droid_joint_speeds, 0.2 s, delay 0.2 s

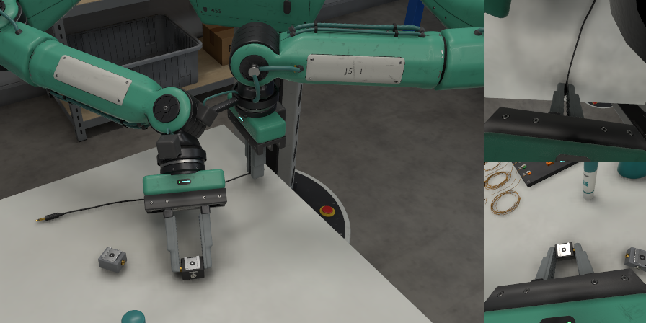R joints 74 20 -90 94 -151 59 -112, 708 41 19, 71 28 -64, 37 -93 -1, 32. L joints 81 32 -89 113 83 -91 29, 494 85 25, -3 2 -100, -79 -62 1, 6. Torso joints 583. Camera 1177 214 583, -77 -17 -62, -22 97 1

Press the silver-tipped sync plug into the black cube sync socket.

[0.00, 0.00, 0.00, 0.00, 0.00, 0.00, 0.00, 0.80, 0.03, 0.07, 0.10, -0.44, 0.04, -0.03, 0.30, 1.00, 0.000]
